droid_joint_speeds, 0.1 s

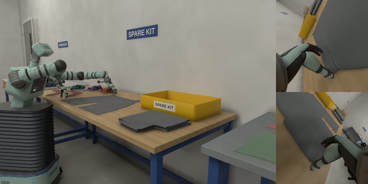R joints 131 11 -86 117 -141 137 -65, 340 58 33, 3 -3 -100, 81 -58 4, 72, tips 11 -3 105, 20 82 105, 3 81 105. L joints 85 64 -54 74 103 -63 -2, 722 270 34, 16 11 -98, -73 68 -5, 72, tips 11 3 105, 19 -82 105, 3 -80 105. Torso joints 103. Base. Camera 1089 -1603 349, -6 98 -16, 100 7 0

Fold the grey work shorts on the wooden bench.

[0.05, 0.07, -0.06, 0.00, 0.12, -0.13, 0.04, 0.10, 0.000, 0.000, 0.000, 0.000, 0.000, 0.000, 0.000, 0.000, 0.000, 0.07, -0.08, -0.03, -0.12, 0.01, -0.06, 0.04, 0.12, 0.000, 0.000, 0.000, 0.000, 0.000, 0.000, 0.000, 0.000, 0.000, 0.001, 0.000, 0.000, 0.00]
